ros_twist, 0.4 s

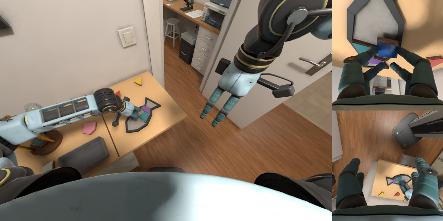R 317 -155 301, 0 0 -100, -78 63 0, 112, tips 19 -66 131, 19 66 131, -19 66 131, -19 -66 131. L 429 188 54, 36 -13 -92, 36 93 1, 38, tips 19 27 131, 19 -27 131, -19 -13 128, -19 13 128. Base. Camera 122 2 572, 52 1 -85, 3 -100 0

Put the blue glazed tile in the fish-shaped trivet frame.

right_twist: {linear: {x: 0.000, y: 0.000, z: 0.000}, angular: {x: 0.00, y: 0.00, z: 0.00}}
right_gripper: {position: 0.112}
right_thumb: {thumb_x: 0.000, thumb_y: 0.000, thumb_z: 0.000}
right_index: {index_x: 0.000, index_y: 0.000, index_z: 0.000}
right_middle: {middle_x: 0.000, middle_y: 0.000, middle_z: 0.000}
right_ring: {ring_x: 0.000, ring_y: 0.000, ring_z: 0.000}
left_twist: {linear: {x: -0.001, y: -0.001, z: -0.017}, angular: {x: 0.00, y: 0.00, z: -0.01}}
left_gripper: {position: 0.023}
left_thumb: {thumb_x: 0.000, thumb_y: 0.000, thumb_z: 0.000}
left_index: {index_x: 0.000, index_y: 0.000, index_z: 0.001}
left_middle: {middle_x: 0.000, middle_y: 0.002, middle_z: -0.002}
left_ring: {ring_x: 0.000, ring_y: -0.002, ring_z: -0.002}
cmd_vel: {linear: {x: 0.000, y: 0.000}, angular: {z: 0.000}}
